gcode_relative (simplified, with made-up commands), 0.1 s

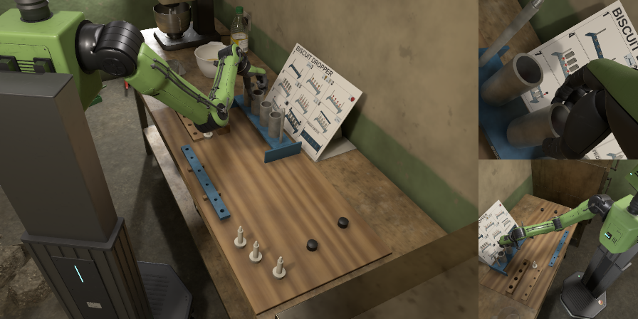R 538 -470 158, -13 -24 -96, 82 -57 3, 40, tips 14 20 124, 24 75 125, 6 75 125, -10 40 65. Base. Camera -754 -552 969, 74 9 -66, 12 -99 0

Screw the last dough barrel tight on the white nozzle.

G91 G1 X-0.2 Y0.4 Z-0.1 A4.3 B-3.9 C-10.9 S24.1
M100 (ring) 0.0 0.0 -1.3
